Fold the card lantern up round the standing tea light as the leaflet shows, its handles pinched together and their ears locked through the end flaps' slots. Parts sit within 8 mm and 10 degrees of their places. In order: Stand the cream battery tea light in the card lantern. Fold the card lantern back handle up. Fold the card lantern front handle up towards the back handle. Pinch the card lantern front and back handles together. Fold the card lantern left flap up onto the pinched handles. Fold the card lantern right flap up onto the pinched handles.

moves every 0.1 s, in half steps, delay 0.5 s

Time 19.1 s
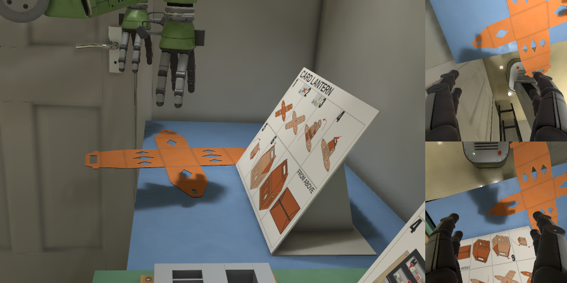C518 R487553487500600500513500599126t518426647i518574647m482574647r482426647e418506455 L452553573500600500487500401126t518574647i518426647m482426647r482574647e388510534

R498498498 L498498498
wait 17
R496498496 L498498498500502500500
R493498489500494500500 L499498494500512500500
R490498477500488500500t500503500i500498500m500498500r500502500 L503498488500524500500t500497500i500503500m500503500r500497500
R483498461500478500500t500504501i500495502m500495502r500505502 L506498477500544500500t500494502i500508503m500508503r500492503
R476498448500470500500t500512504i500482505m500482505r500518505 L509498469500562498500t500498500i500502500m500502500r500498500
R471498438500466500500t500503500i500497500m500497500r500503500 L511498465500574498500t500495502i500509503m500509503r500491503
R468498434500464500500t500501499i500500498m500500498r500500498e482508481 L513496465500578500500t500489503i500518504m500518504r500482504e502494496
R466498435500462500500i500505497m500505497r500495497 L515496465500580500500t500498499i500501499m500501499r500499499
R465498439500460500500t500501499i500500498m500500498r500500498 L515498465500580500500t500495501i500507501m500507501r500493501
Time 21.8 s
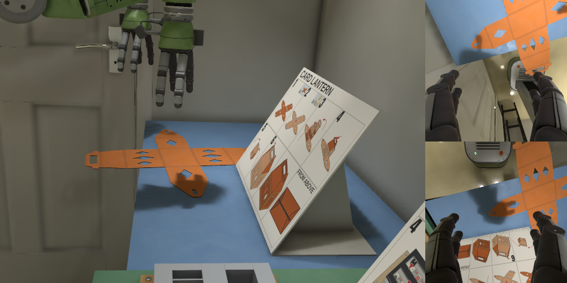C518 R486553485500600500509500600126t518427647i518573647m482573647r482427647e417506454 L452553572500600500479500402126t518573647i518427647m482427647r482573647e388510534

R461500439500462500500t500504499i500497499m500497499r500503499 L515500465500580500500t500506497i500490496m500490496r500510496
R463496441498462502500t500506499i500496499m500496499 L513498465500580500500t500498500i500502500m500502500r500498500
R461498443498462502500t500505500i500496500m500496500r500504500 L513498465500580500500t500487501i500517501m500517501r500483501
R459498447500462502500t500503500i500495500m500495500r500505500 L511498463498580500500t500499499i500499498m500499498r500501498
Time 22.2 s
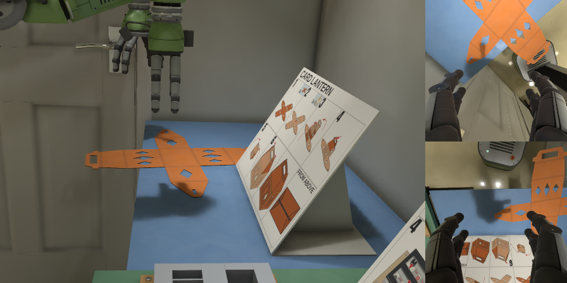C518 R481553474500600500486500599115t518433648i518565649m482565649r482435649e411509448 L455552566500600500436500423114t518566649i518436650m482436650r482564650e388511533

R457498447500462500500t500502500i500495500m500495500r500505500 L509498463498580500500t500492500i500507501m500507501r500493501
R458498449498462500500t500502500i500495500m500495500r500505500 L509496463500580498500t500504498i500491497m500491497r500509497
R456498450498462500500t500502500i500495500m500495500r500505500 L507496463500580498500t500500499i500499499m500499499r500501499
R454498452498462502500t500503500i500495500m500495500r500505500 L507498463500580500500t500495500i500508500m500508500r500492500
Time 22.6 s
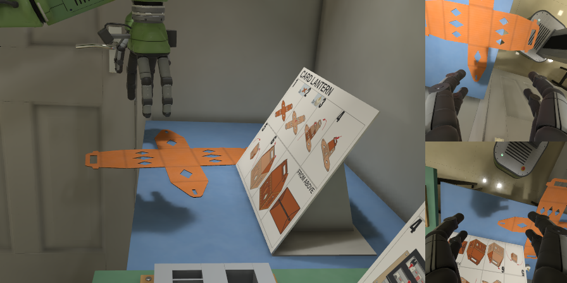C518 R474552462501600500460500591111t518436647i518564647m482564647r482436647e402511441 L458552559500600500404500470113t518566648i518436648m482436648r482564648e389512532

R452498456500462502500t500503500i500496500m500496500r500505500 L507498461500578500500t500502500i500498499m500498499r500502499
R452498458500462500500t500504500i500495500m500495500r500505500 L507498461500578500500t500499500i500498499m500498499r500502499
R452498460500462500500t500504500i500496500m500496500r500504500 L503498462500580500500t500501499i500496498m500496498r500504498
R451498462498462500500t500504500i500495500m500495500r500505500 L503498464498580500500t500499499
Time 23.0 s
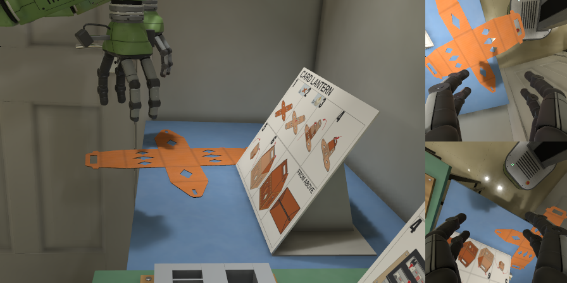C518 R466552451501600501436500577102t518440647i518558647m482558647r482441647e393511436 L461552552500600500404500527098t518557648i518444649m482444649r482556649e390513532

R451498464498462502500t500504500i500496500m500496500 L503498464498580500500
R449498466498462502500t500504500i500495500m500495500r500505500 L503498462500580500500t500497500i500502500m500502500r500498500
R451498468500464502500t500504500 L501498462500580500500t500496500i500505501m500505501r500495501
R453500472500466500500t500504500e458502500 L499498462500578500500t500489500i500516501m500516501r500484501
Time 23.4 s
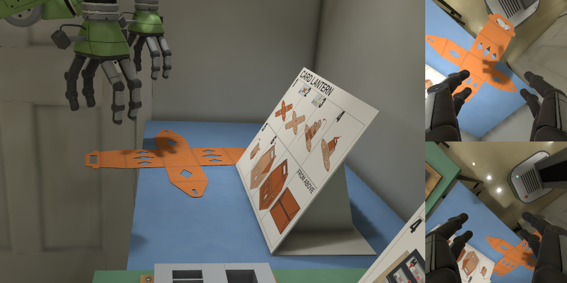C518 R457552442501600501418500557093t518444647i518553646m482553646r482447647e382510433 L463552544500600500433500574100t518559648i518443648m482443648r482557648e391515531

R462500479498474500500t500504500e468508501 L495498462500580500500t500501500i500503500m500503500r500497500
R475500486498482500500t500502500i500496500m500496500r500504500e480506500 L491498463500580500500t500493500i500512500m500512500r500488500
R487498493t500507500i500487499m500487499r500513499e492500501 L487498463500580500500t500504500i500497499m500497499r500503499
Rt500501500i500500501m500500501r500501500 L485500463498580500500t500500499i500499500m500499500r500501500
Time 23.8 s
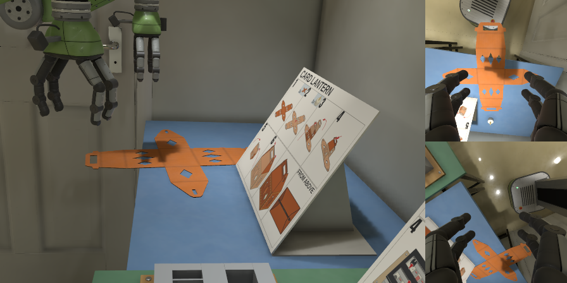C518 R447551434500600500405500533083t518449647i518548646m482548646r482452647e372508431 L463552536500600500485500599099t518557647i518443646m482443646r482557646e392517530

Ri500503500m500503500r500497500 L481498465498580500500t500501500i500495500m500495500r500505500
Rt500498500 L477498468500580500500t500497500i500502500m500502500r500498500
L469498468500580500500t500496501
L463498471500578500500t500487500i500518499m500518499r500482499
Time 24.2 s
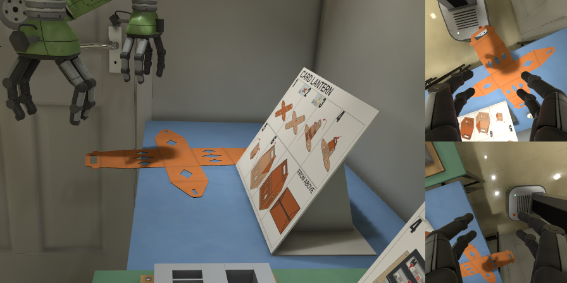C518 R440551430500600500401500514076t518453647i518546646m482546646r482454647e365508431 L463551528500600500540500592085t518552647i518451647m482451647r482549647e391517529

L460498473500576500500t500496500i500502500m500502500r500498500
L462498475500570500500t500490499i500513499m500513499r500487499
L470500480498554500500t500503500i500493500m500493500r500507500
L481500488498536502500
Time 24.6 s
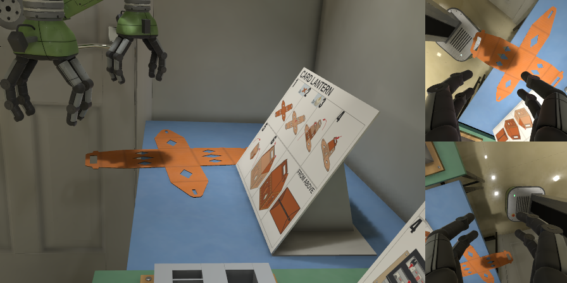C518 R439551429500600500401500513073t518455647i518544647m482544647r482456646e365508431 L460551521500600500583500555084t518551647i518451647m482451647r482549647e388517529

L490500495500520502500m500492500
hold
hold
hold
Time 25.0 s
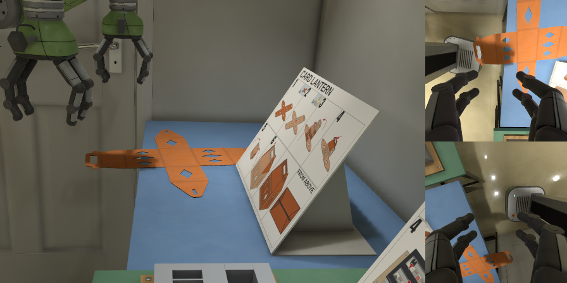C518 R439551429500600500401500513074t518454647i518545646m482545646r482455646e365508431 L452551515500600501600500505067t518542647i518460647m482460647r482540647e382517529

hold
hold
R496498500 L498498500
hold
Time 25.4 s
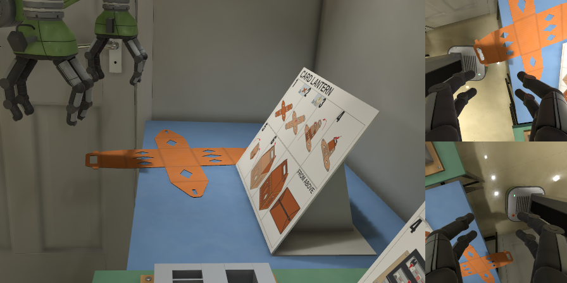C518 R439551429500600500401500513074t518454647i518545646m482545646r482455646e365508431 L450551514500600501599500487074t518545647i518455647m482455647r482545647e380516529

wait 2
B502501502
B509505507
B520511516
B531517524
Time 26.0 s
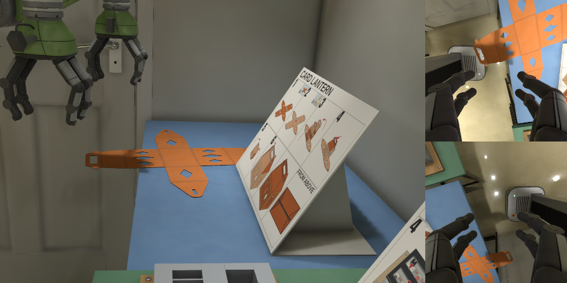C518 R439551429500600500401500513074t518454647i518545646m482545646r482455646e364508431 L450551514500600500599500487074t518545647i518455647m482455647r482545647e380516529

B540522532
L513506507 B547526538
B553530543
B557533546
B558534548
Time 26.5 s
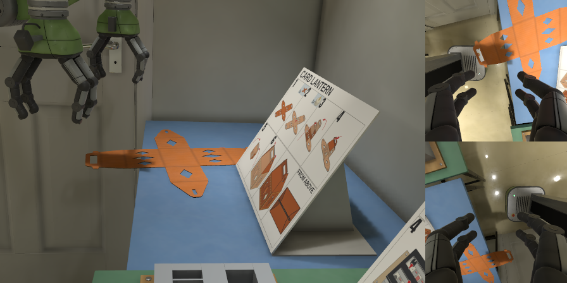C518 R442551432501600500401501511074t518454647i518545646m482545646r482455646e369508433 L451550516500600501599500489075t518545647i518455647m482455647r482545647e383516531

B558533548
B555532545
B551529542
B545525537
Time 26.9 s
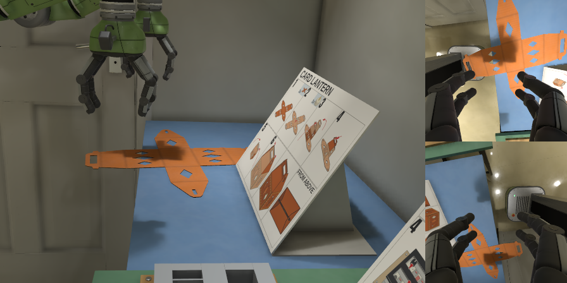C518 R468551450500600500400500501074t518454647i518545646m482545646r482455646e394508443 L468551535500600501600500500075t518545647i518455647m482455647r482545647e397516542

B538521531
B528516522
B518510514
hold
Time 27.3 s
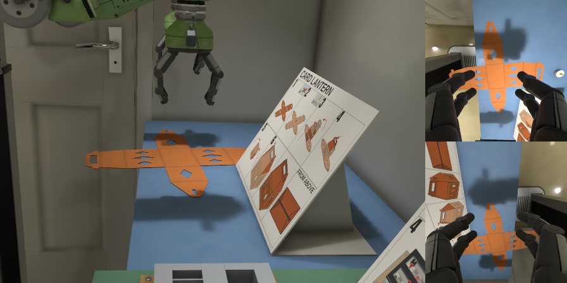C518 R496551477500600500401500487074t518454647i518545646m482545646r482455646e423508460 L485551561499600500599501513075t518545647i518455647m482455647r482545647e413516558

hold
hold
hold
hold
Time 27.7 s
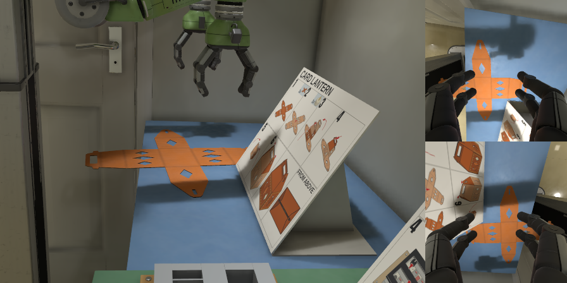C518 R513551497500600500402500478074t518454647i518545646m482545646r482455646e442508473 L495551580499600500598501522075t518545647i518455647m482455647r482545647e423516571

hold
hold
hold
hold
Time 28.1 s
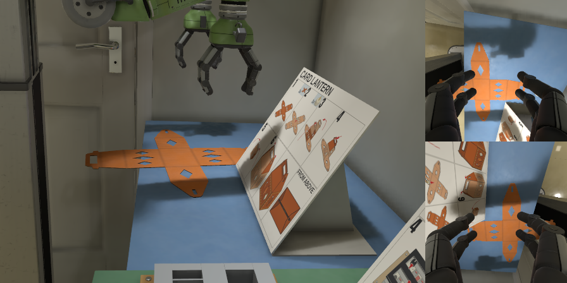C518 R514551499500600500403500477074t518454647i518545646m482545646r482455646e444508475 L495551582500600500597500523075t518545647i518455647m482455647r482545647e424516572

hold
R498500498 L498500498
R498512500e500512500 L498512500e500512500
R500528500e500528500 L500528500e500528500
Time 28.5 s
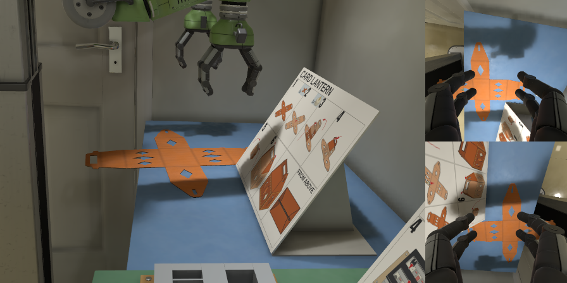C518 R515551499500600500403500477074t518454647i518545646m482545646r482455646e444508475 L495551582499600500597501523075t518545647i518455647m482455647r482545647e424516572

R498544500e500542500 L500542500e500542500
R498548500e500548500 L500548500e500548500
R498544500e500546500 L498544500e500546500
R498530500e502536500 L498532498e500534500
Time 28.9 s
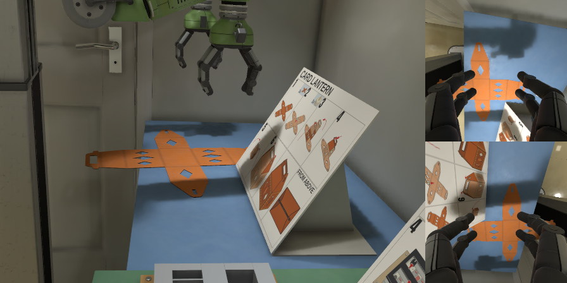C518 R514551499500600500403500477074t518454647i518545646m482545646r482455646e444508475 L495551582500600500597500523075t518545647i518455647m482455647r482545647e424516572

R498514498
L498502500
hold
hold
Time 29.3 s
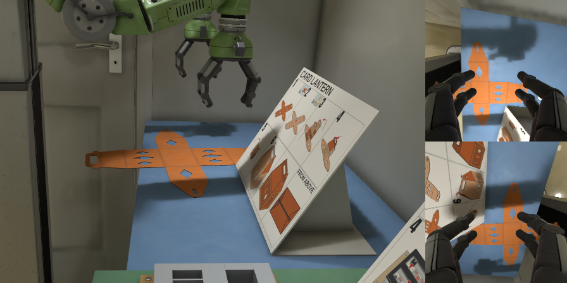C518 R514559499500600500403500478074t518454647i518545646m482545646r482455646e444516475 L495559582499600500597500523075t518545647i518455647m482455647r482545647e424524572

hold
R490512503t500501500i500499500m500499500r500501500 L511504493
R481528508t500505500i500493500m500493500r500507500 L527512488t500498498i500503498m500503498r500497498
R467550513t500502499i500498499m500498499r500502499 L548522478t500495500i500508500m500508500r500492500e538500503
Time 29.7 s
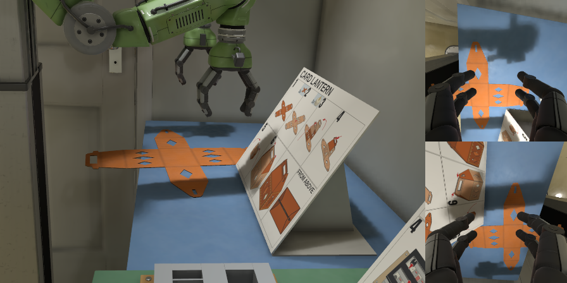C518 R514563499500600500403500477074t518454647i518545646m482545646r482455646e444520475 L495563582500600500597500523075t518545647i518455647m482455647r482545647e424528572

R455570518 L568530470t500498499i500502499m500502499r500498499e550492502
R445584519500498500500i500502500m500502500e475526486 L579536465t500500499i500500499r500500499e562492501
R442586521 L585536463t500499496i500500496m500500496r500500496
R444584521r500499500 L587536463t500498500i500503500m500503500r500497500
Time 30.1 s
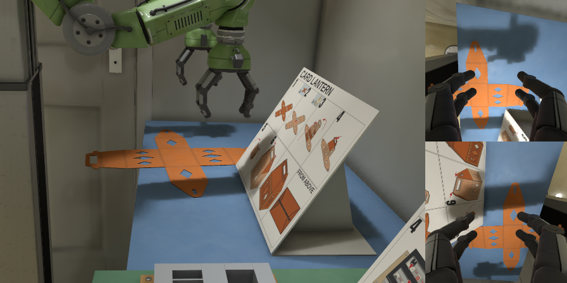C518 R513565499500600500403500478074t518455647i518545646m482545646r482455646e444521475 L497564581499600500597500523075t518545647i518455647m482455647r482545647e425528572

R447580518 L589538462t500489499i500516498m500516498r500484498
R459560513 L589538462t500498497i500502498m500501498r500498498
R471540510 L589538462500498496500t500493497i500509497m500509497r500491497
R484520505 L587538463t500505498i500493498m500493498r500507498
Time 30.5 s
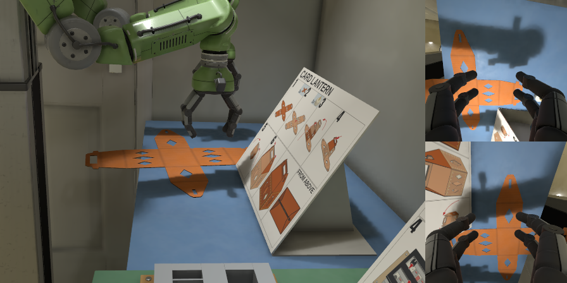C518 R504579503500600499403499477070t518457646i518543646m482543646r482457646e437527471 L511570575498600500597502523068t518542645i518458645m482458645r482542645e436527573

L587538463t500500494i500498493m500498493r500502493
L587538463
L587536463i500501493m500501493r500499493
L583536463t500499497i500503493m500503493r500497493
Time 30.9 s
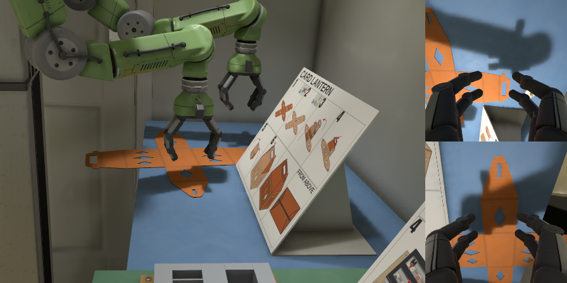C518 R495594506500600499403500477071t518457646i518544646m482544646r482457646e431531465 L529578568498600500597502523053t518536643i518467643m482467643r482533643e452528571

L577532465i500503495m500503495r500497495
L558524475t500499498
L539514485t500498497
L517508493t500497498i500501499m500502499r500499499
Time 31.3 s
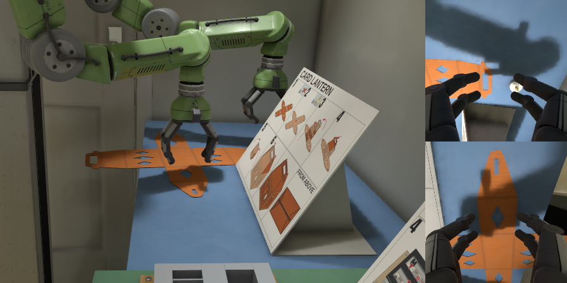C518 R494595507500600500403500477071t518457646i518544646m482544646r482457646e430532464 L547587560498600500597502524055t518536637i518465636m482465636r482535636e469526568

Lt500496501i500506498m500506498r500494498
Lt500499498i500499500m500499500r500501500
Lm500498501
hold
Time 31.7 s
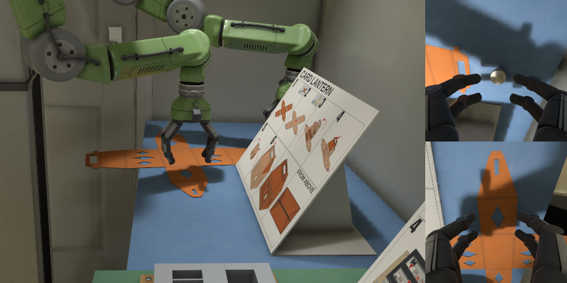C518 R494595507500600500403500477071t518457646i518544646m482544646r482457646e430532464 L562593554498600501597501523051t518535634i518468631m482468631r482532631e486517564

hold
hold
R500498502
hold
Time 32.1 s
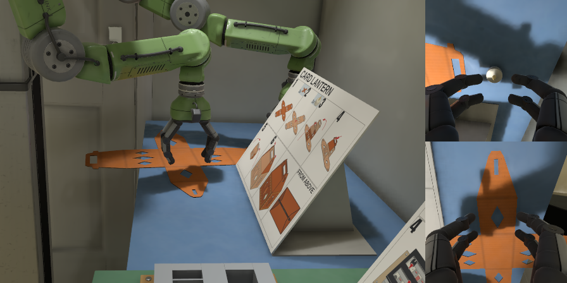C518 R494595507500600500403500477071t518457646i518544646m482544646r482457646e430532464 L563593553500600500597500524045t518532632i518471630m482470630r482529630e488516563

hold
hold
R496508500 L496506500t500499501i500502500m500501500r500498500
R496516498 L496514498t500495499i500507498m500507498r500493498
R494526499 L494526499t500499501i500502500m500502500r500498500
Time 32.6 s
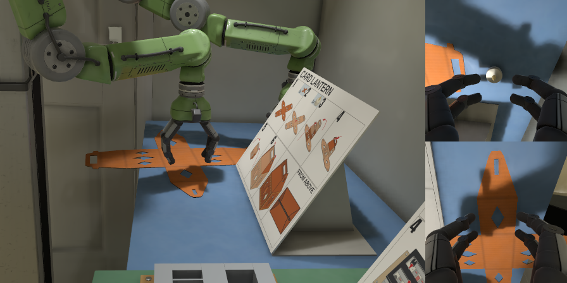C518 R494595507500600500403500477071t518457646i518544646m482544646r482457646e430532464 L563594553500600500597500524049t518532631i518468630m482468631r482532630e488516563

R496532498 L494534499t500495498i500507498m500507497r500493498
R496532500 L492540501t500501500i500498501m500498501r500502501
R496526500 L496534500
R498516500 L496530500
R498510500 L498524500
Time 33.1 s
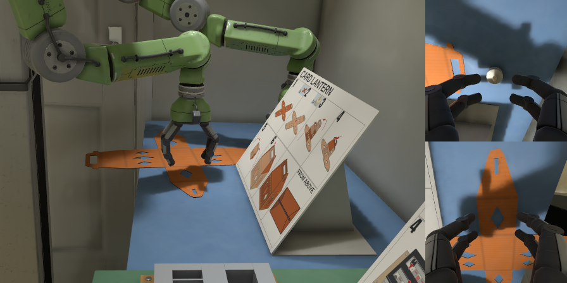C518 R494597507500600500403500477071t518457646i518544646m482544646r482457646e430532464 L563595553500600500597500524046t518531631i518470630m482469631r482530630e488516563

R496506504 L498518500e510486499
R497506510i500499500m500499500 L498512500t500496500i500503500m500503500r500497500
R496504518 Lt500494500i500505500m500505500r500495500
R494504527 Lt500494500m500505500
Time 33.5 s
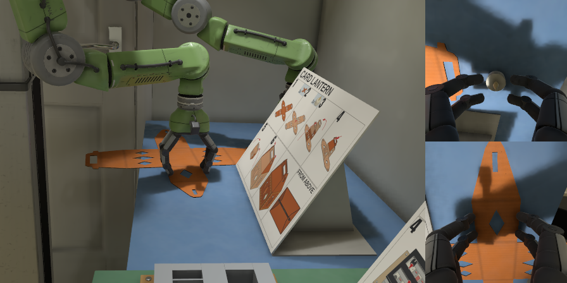C518 R493603507500600500403500477071t518457646i518544646m482544646r482457646e430534464 L562603553499600500597501523042t518529630i518472630m482472630r482528630e490516563

R493504531i500499500m500499500 Li500505500m500505500r500495500
R492504529 Lt500498500i500505500m500505500r500495500
R494504523 Li500505500m500505500r500495500
R495502516 Lt500498500i500505500m500505500r500495500
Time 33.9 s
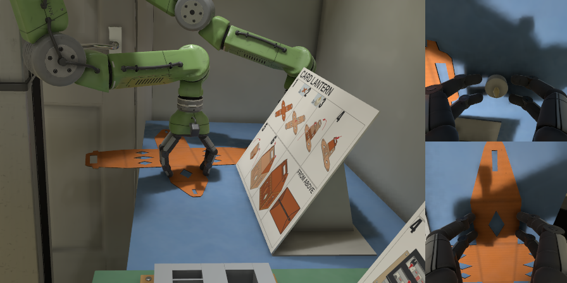C518 R493604507500600500403500476071t518457646i518544646m482544646r482457646e430534464 L562607553500600500597500524043t518530630i518471630m482470631r482530630e492514563

R497498508m500499501 Lt500497500i500505500m500505500r500495500
R496492502 Lt500497500i500505500m500505500r500495500
R498480500 Lt500496500i500505500m500505500r500495500
R498468500 Lt500496500i500505500m500505500r500495500
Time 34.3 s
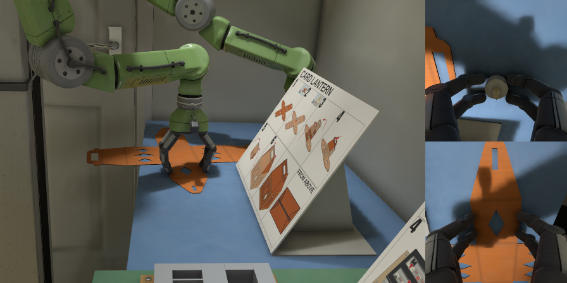C518 R493604513500600499403499476071t518457646i518544646m482544645r482456646e433535464 L562607553500600500597500524031t518524630i518476630m482477631r482524630e492514563

R498464500m500501499 Lt500496500i500499500m500505500r500501500
R498466500 Lt500499499i500504498m500504498r500496498
R498472502 Lt500495496i500510494m500509494r500490494
R500480502 Lt500491494i500515491m500515490r500485491
